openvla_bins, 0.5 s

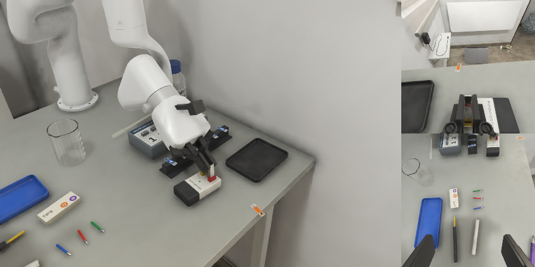R -325 89 439, 31 38 87, 71 51 -48, 89. L 7 56 699, 56 79 -24, -77 39 -51, 9. Camera 1298, -2 -81 -58

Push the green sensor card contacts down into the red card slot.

128 128 128 128 128 128 255 130 123 121 128 128 128 0
